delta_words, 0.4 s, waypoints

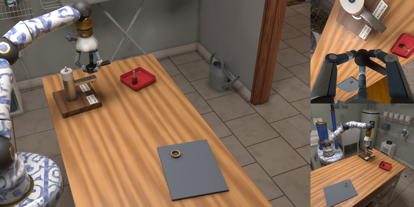R -294 795 1310, 0 100 -1, 86 1 51, 31, tips 0 -23 146, 21 12 146, -20 12 146. Base. Camera 1847, -2 60 80, 100 3 0

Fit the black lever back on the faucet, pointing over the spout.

R left 82 up 12 away 30 ccw 2 tipleft 1 close 15t500522488i473483483m528485482 B500500500
